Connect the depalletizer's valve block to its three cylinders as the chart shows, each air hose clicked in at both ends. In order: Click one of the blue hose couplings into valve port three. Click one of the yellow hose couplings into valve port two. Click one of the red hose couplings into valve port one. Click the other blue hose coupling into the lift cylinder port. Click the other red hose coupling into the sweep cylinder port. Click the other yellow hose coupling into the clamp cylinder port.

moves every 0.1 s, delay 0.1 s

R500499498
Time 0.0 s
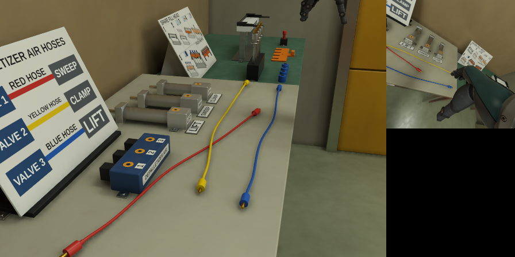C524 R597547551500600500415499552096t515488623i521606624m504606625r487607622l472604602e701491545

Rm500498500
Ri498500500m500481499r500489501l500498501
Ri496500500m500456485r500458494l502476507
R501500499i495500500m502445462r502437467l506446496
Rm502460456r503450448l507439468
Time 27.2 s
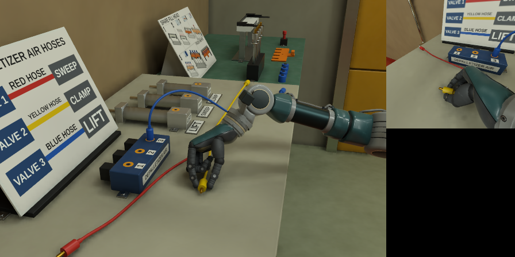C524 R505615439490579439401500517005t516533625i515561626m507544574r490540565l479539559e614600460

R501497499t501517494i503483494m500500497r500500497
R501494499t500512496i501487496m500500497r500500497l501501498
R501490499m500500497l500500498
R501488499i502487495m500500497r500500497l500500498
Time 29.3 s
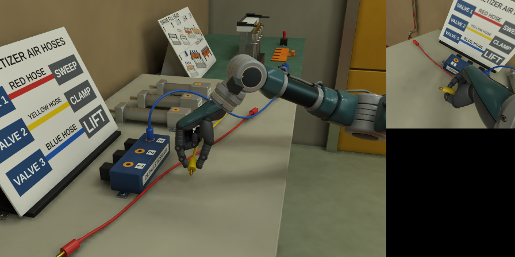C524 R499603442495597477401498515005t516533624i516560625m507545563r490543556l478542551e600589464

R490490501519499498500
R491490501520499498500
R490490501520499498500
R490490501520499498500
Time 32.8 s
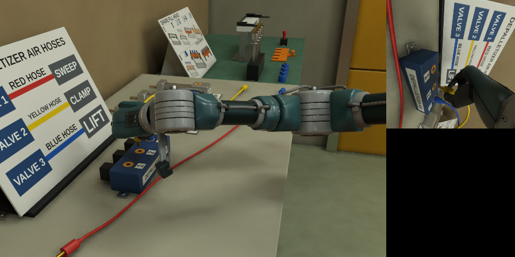C524 R469594457506554584400499508005t517533624i515561625m507545562r490543556l478542551e565580447

hold
R502505501501500499500
R502510503501500497500
R502510502501500497500
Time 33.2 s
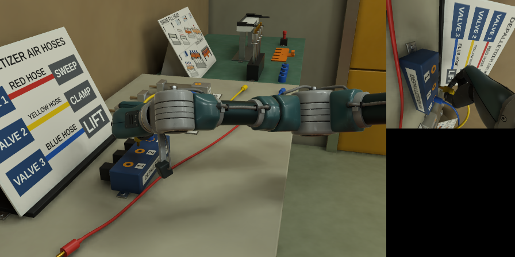C524 R469595458507553584400501508005t517533624i515561625m507545562r490543556l478542551e565580447

R501506500
R501504498
R501503498
hold
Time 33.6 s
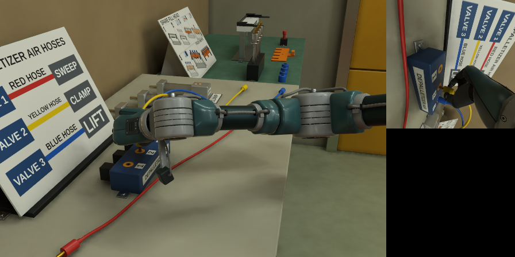C524 R470598458508553584400503508005t517533624i515561625m507545562r490543556l478542551e566581446

R501500499t500513496i503484494
Rt499511497i502485495
hold
Rt500513496i503485495
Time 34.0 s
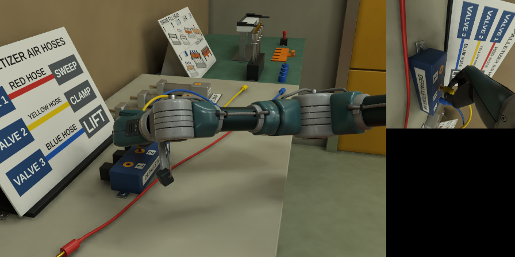C524 R469598458508553585400502508005t516533624i515561625m507545562r490543556l478542551e566581446

R501501498t500515495i503484494
R500503498
R501505498t500518494i503480493
R502507499t502522492i504477490
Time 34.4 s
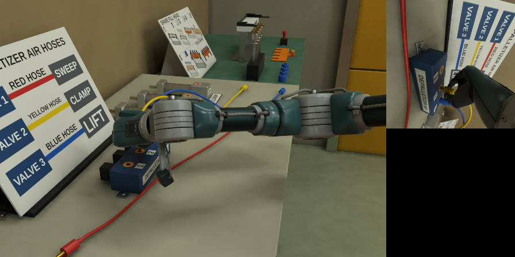C524 R469599458508553585400502508005t515533624i516560625m507545562r490543556l478542551e565581446

R502509499t503525490i505474488
R503510500t504527489i506471486
R503510500t504530487i506468484e502500502
R503511500t505532485i507467482
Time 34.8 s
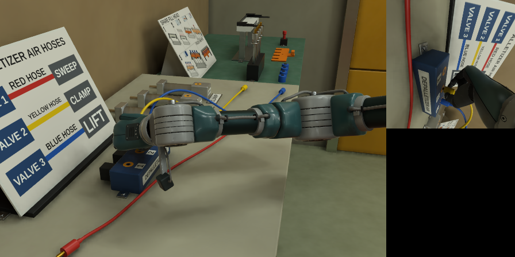C524 R469601458507553585400501508004t514534624i515560625m507545562r490543556l478542551e566582446

R504512501
R504513501i507467483
R504514501
R504515501
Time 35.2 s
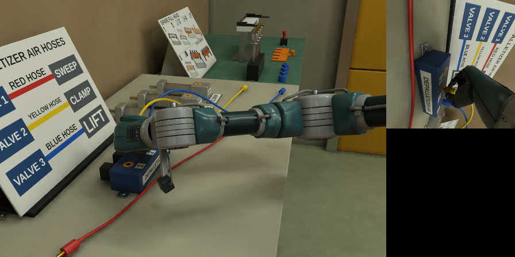C524 R469601458507552585400500508003t512536623i515561625m507545562r490543556l478542551e566582447

hold
hold
R503509501
R502505501
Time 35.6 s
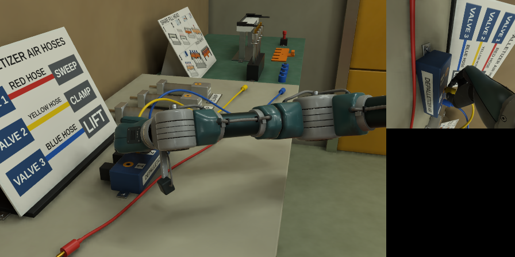C524 R469602458507552585400500508003t510536623i515561625m507545562r490543556l478542551e566582447

R502504501
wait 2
R503504500t503516494i503482493
R503503500t499500500i500499500
R502502501t500499500i500501500
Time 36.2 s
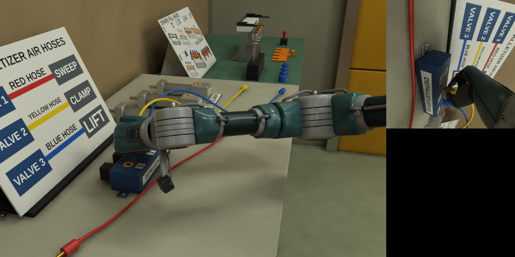C524 R469602458507553585400501508004t511535623i515562625m507545562r490543556l478542551e566582447

R502501501t501498500i500501500
R502499500t501499500i500501500
R502496499t501498500i500502500
R502489499t502491500i500507499m500499504r500499504l500499503
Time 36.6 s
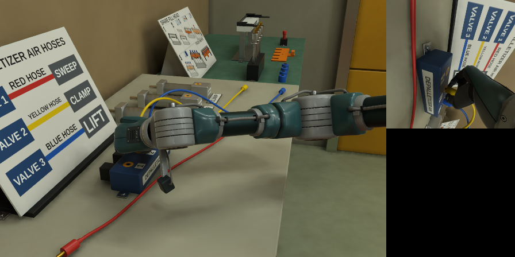C524 R470602458508553584400502508008t511532623i515564626m507545562r490543556l478542551e566582447

R502482499i500508499
R502481498t503494501i500504500m500498508r500497504l501498506
R504484497m499499507r500499505
R508491498m499500506r500499505l500500503
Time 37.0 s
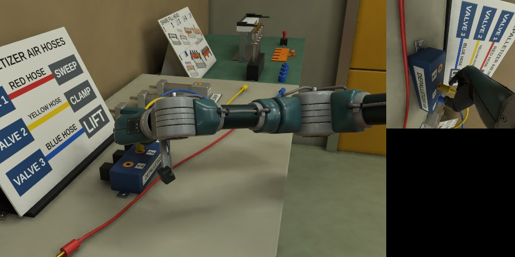C524 R470596458508553584400502508018t514524624i515571625m507543569r490540561l478540556e566579448

R511496498i500499500m500500502r500500504l500500502
R510502498m500500502l500500502
R506505498
R503508499m500501502r500500501
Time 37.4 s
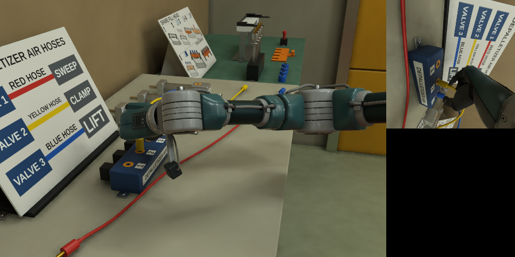C524 R474595457508553585400502508019t515524624i515572626m506543573r490540565l478539559e568580449

R502510500i500497500
R502512500i501496500
R502514500i501495500
R501516499i502493499
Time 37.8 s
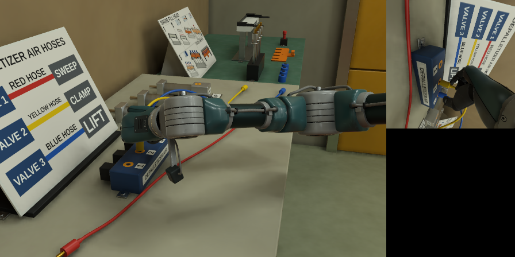C524 R474596457507552585400500508020t515524624i514575626m507544574r490540566l478539559e568581449

R501516499i502491499
R501514499i502490499
R501513499i503490499
R501514499i503490499
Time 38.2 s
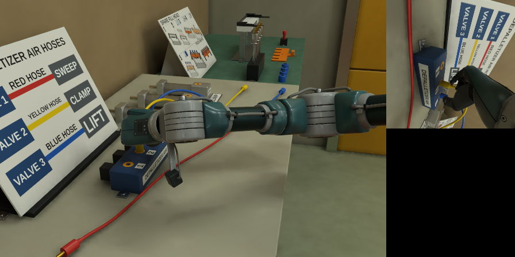C524 R473597457506552585400499508020t515524624i514573626m507544574r490540566l478539559e568582449

R501513499i503489499
R502510500i503489499
R503506500
R504506500i503489499
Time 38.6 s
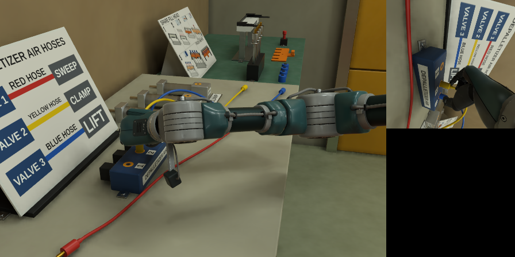C524 R473597457506552585400499508019t515524624i514571626m507544574r490540566l478539559e568581449

Ri503489498
hold
hold
Re500494503
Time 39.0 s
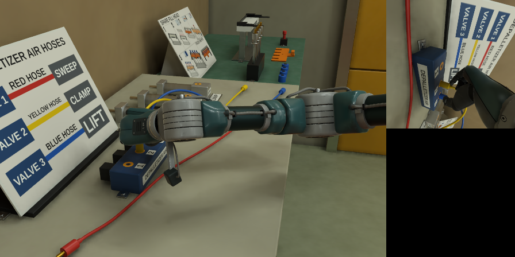C524 R473597457507552585400500508019t515524624i514571625m507544574r490540566l478539559e568581449

Ri504489498e500486506
Re499482507
Ri504488498e499481507
R504507500e500480507
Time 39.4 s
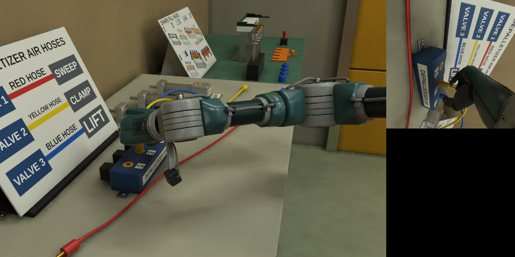C524 R473597457506552585400500508019t515524624i515571625m507544574r490540566l478539559e567574451

Re499481505
Re499482504
Ri503487498
hold
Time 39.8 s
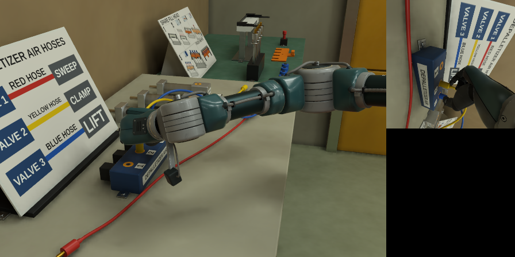C524 R473597457506552585400500508019t515524624i515571626m506544574r490540566l478539559e567567453

Ri503487497
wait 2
R501499494t500499500
R498491487
R497485474
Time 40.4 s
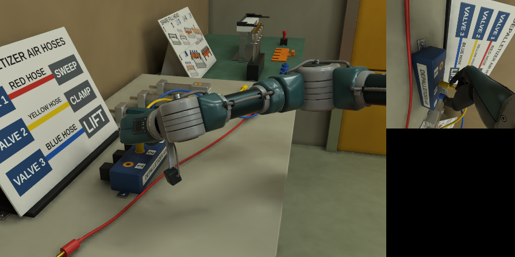C524 R472596456507553585400501508018t515523624i516568625m506544574r490540566l478539559e566566452

R501481465498501500500
R512480465493502502500i498507502
R523482472488503504500i497511503e504495505
R527484478485504505500e509495510
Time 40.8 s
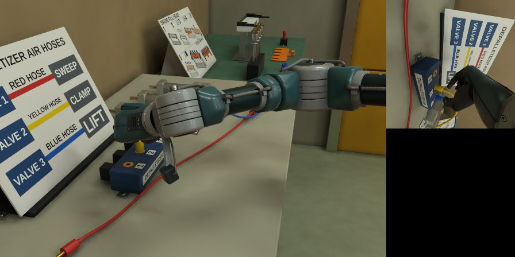C524 R475589443508559581400500509016t514523624i517563624m506544574r490540566l478539559e563564450

R523486480483505506500i499505501
R512491479482505506500
R502495479482505506500i500501500
R493499479482505506500
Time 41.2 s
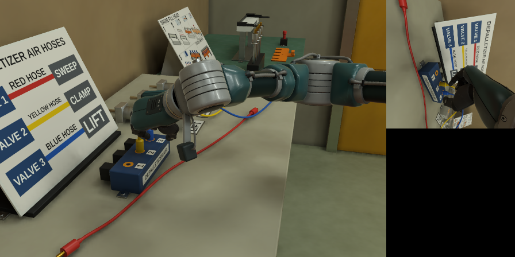C524 R482585434506577563401494516019t514523624i515570626m506544574r490540566l478539559e565565452

R487501480482505506500
R485502480482505506500
R485502480483505506500
R485502480483505507500
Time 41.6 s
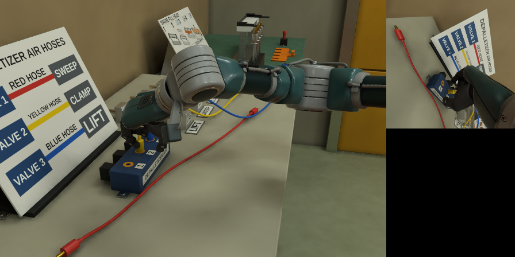C524 R476586425502591540404491525019t514523624i515570626m506544574r490540566l478539559e561568448

R484502480482505507500
R485503481482505507500
R485503480483504507500e496507493
R485503480483504507500
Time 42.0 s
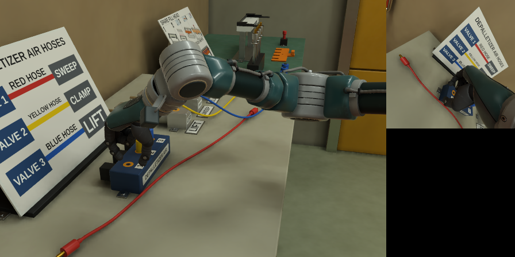C524 R469588416495599516407490534019t514523624i515570626m506544574r490540566l478539559e559571444

R485503480482504506500
R485504480482505506500
R485504480483505507500
R485504480483505507500
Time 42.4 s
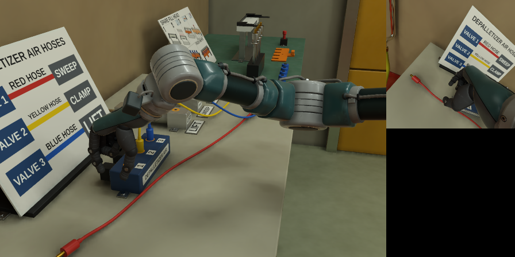C524 R462590407486599490410492543019t514523624i515570626m506544574r490540566l478539559e558576440

R485504481482504507500
R485504480482504507500
R486506480483505507500
R487510481483505506500
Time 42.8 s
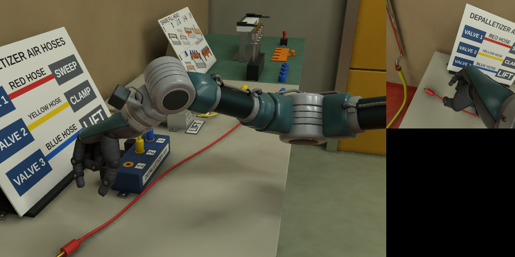C524 R454591398475591467414495550019t514523624i515570626m506544574r490540566l478539559e557582436

R489517483484504506500
R495527489488503505500e509520497
R500533495492502504500
R504530499496501502500
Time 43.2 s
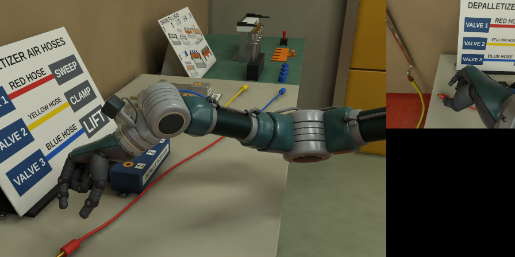C524 R450602392466580450417500556019t514523624i515570626m506544574r490540566l478539559e560590434

R504522501
R503511501
hold
hold
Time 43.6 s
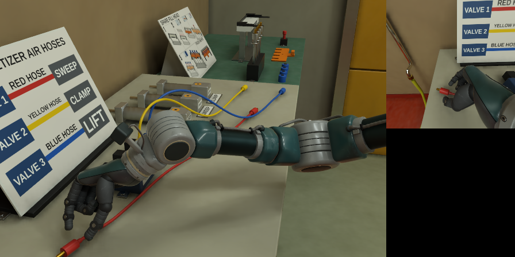C524 R451608393466579449417500556019t514523624i515570626m506544574r490540566l478539559e563593434

hold
R498505496500501500500
R495510493
R495512492
R497511494
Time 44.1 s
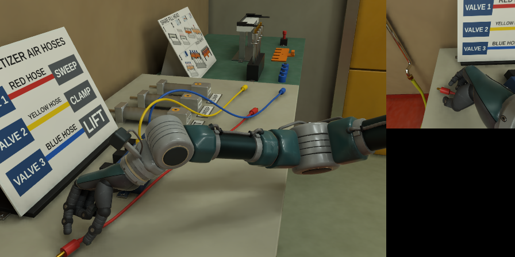C524 R449611391465579449417500557019t514523624i515570626m506544574r490540566l478539559e562594432

R498511496
R499510496
R500505497
hold
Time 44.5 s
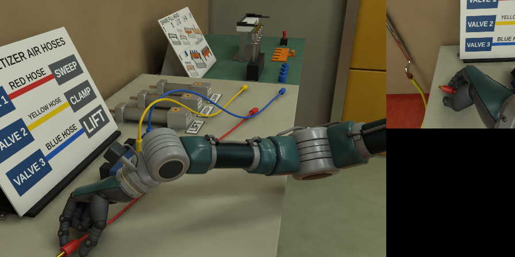C524 R448615390465579449417500556019t515523624i515570626m506544574r490540566l478539559e562596430

hold
R500501499t499505500i499494500
R500499499
Ri500493500
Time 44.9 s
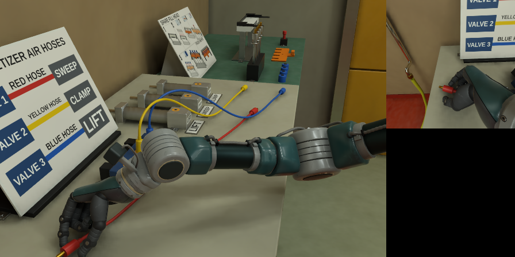C524 R448614390465579449417500557014t515526624i515567626m506544574r490540566l478539559e561595430

Rt500505500i501493500
Rt500504500i501493500
Rt500504500i501493500
Rt500501500i500497499
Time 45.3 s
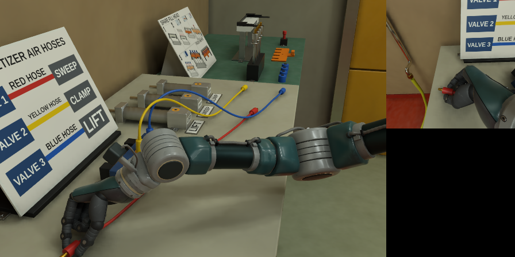C524 R448614390465579449418500557007t515530625i516560627m506544574r490540566l478539559e561595430

Rt501511496i502487495m500500498r500500499l501500499
Rt502522492i504478490m500500497r500500497l501500497
R501499498t501519494i503483493m500500497
R501497498t501514496i501487495m500500497r500500497
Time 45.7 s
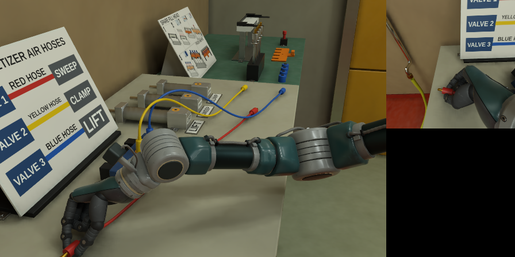C524 R448615390465579449418500557005t515531624i519558626m506544572r490540564l479540557e561595430

R501494499m500500497r500500497l501500498
R501490499m500500497l501500498
R501488499m500500497r500500497l500500498
R501487499t502514496m500500497r500500497l500500498
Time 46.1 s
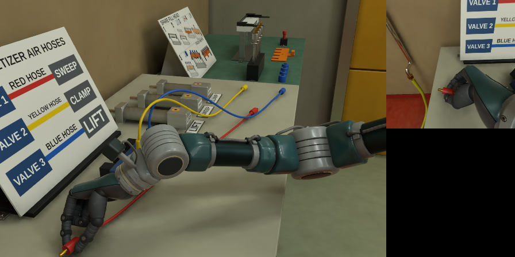C524 R448611390465579449418500557005t515531624i517558625m507544568r490540561l479540555e561594431

R501488499
R501492499i501487496m500500497r500501498l500501498
hold
hold
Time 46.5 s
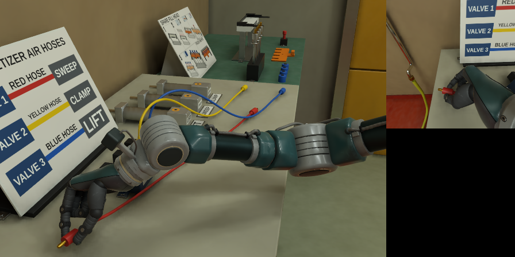C524 R448608390465579449418500557006t515531624i516559626m507544565r490541558l479540552e560593431

Ri502487495m500501498r500501499l500501499
R501498499
R501493498504499499500
R500486498509498497500r499501499
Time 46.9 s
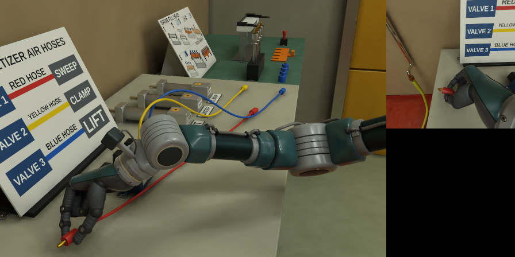C524 R448607390466580451417499556006t515531624i516558626m507545563r490541557l478541551e560593431

R500480497514497495500
R500477497517496495500e482473495
R500476497518496495500t503515496i503486495r500501499
R500477499517496494500t503518494i503483493
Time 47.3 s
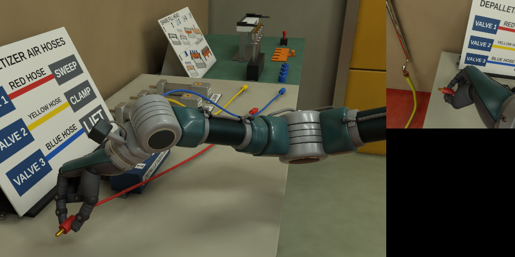C524 R448599390474591469414493551006t516531624i516558626m507545563r490542556l478541551e553583429

R501480503517496494500t502514496i502487496
R503484508518496494500
R505490514518496494500
R506493517517496495500t501513496i502486495
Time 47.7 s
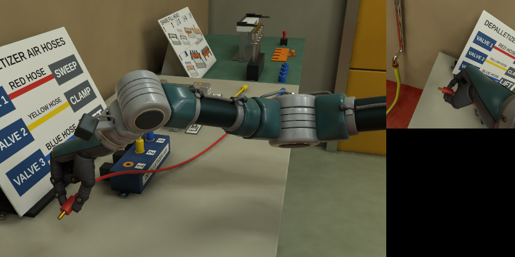C524 R449593394484598492411489544006t516531624i516559626m507545563r490543556l478541551e549574427

R507496520517496495500
R508497520518496494500
R508497521518496494500
R507498521517496494500
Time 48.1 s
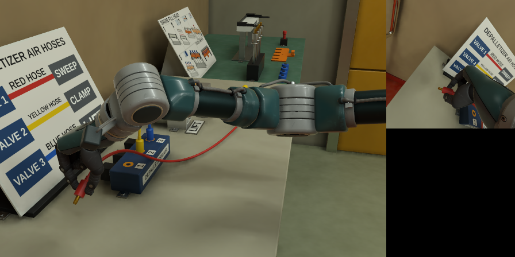C524 R452592404492598516407487535006t516531624i516559626m507545563r490543556l478541551e548570428

R507498521517496494500
R508498520518496494500e502491506
R508498520518496495500e502491507
R508498521517496495500
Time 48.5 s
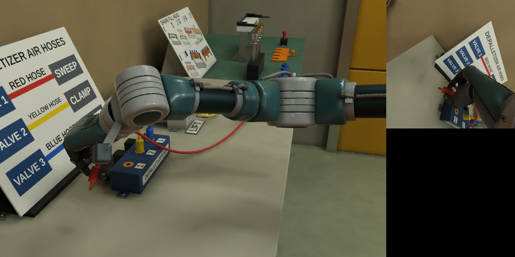C524 R455591414498592540404487526006t516531624i516559626m507545563r490543556l478541551e549566431

R508499521517496494500
R508499522517496494500
R508500523517496494500
R509502525518496495500
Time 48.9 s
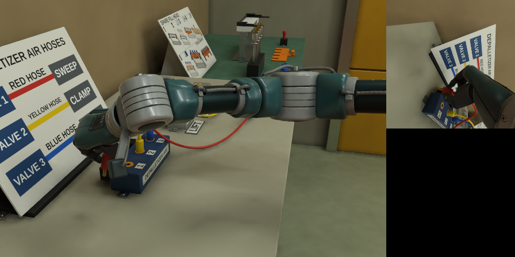C524 R458591424503579562402490518006t516531624i516559626m507545563r490543556l478541551e551564435

R510503526517496495500
R510505524516496495500t499513496
R509504522514497495500
R507504519512498496500
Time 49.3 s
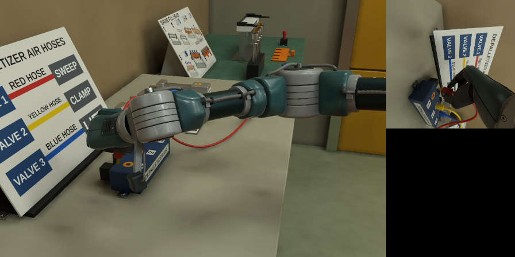C524 R462592436504562578401494510006t516531624i516559626m507545563r490543556l478541551e554565440

R506502515510498497500e505498507
R505502511507498498500e504497506
R503501505504499499500
R501503501
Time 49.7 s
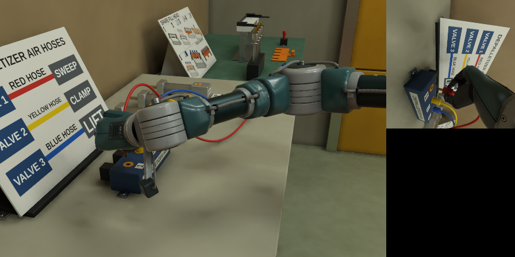C524 R464593441504553585400496508006t515531624i516559626m507545563r490543556l478541551e556564442

hold
hold
hold
R502505499498500500500
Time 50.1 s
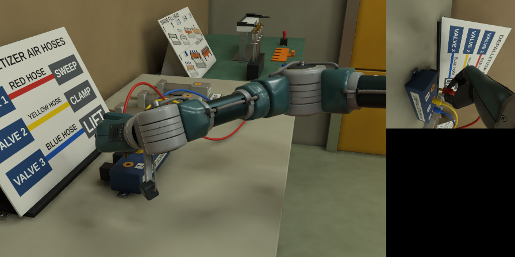C524 R464593441505553585400496508006t515531624i516559626m507545563r490543556l478541551e556564442

R502510499496500499500
R501510500
R501505500499500500500
R501504499
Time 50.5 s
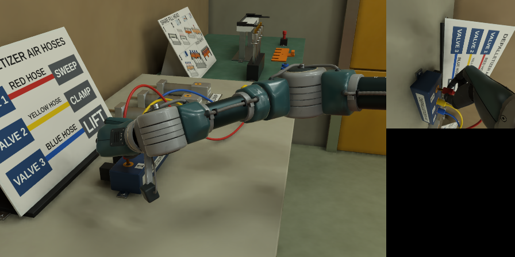C524 R464597442505556583400498508006t515531624i516559626m507545563r490543556l478541551e557566442

R501503499
R501502499
hold
Rt502513496
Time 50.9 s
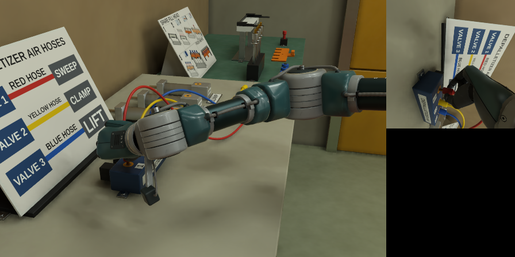C524 R464598442505556583400497508006t514531624i516559626m507545563r490543556l478541551e557567442

hold
hold
R502501499
R503503499
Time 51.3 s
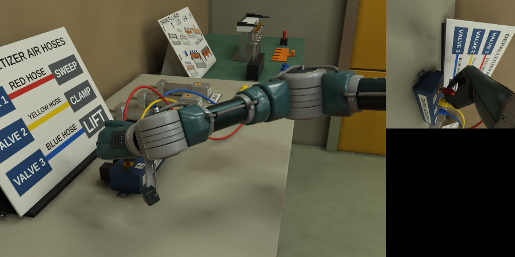C524 R464598441505556583400497508006t515531624i516559626m507545563r490543556l478541551e557567442

R503505499t503515495i503485494
R503506500t503517495i504482493
R503507500t503519493i504478491
R503508500t504522492i504475489
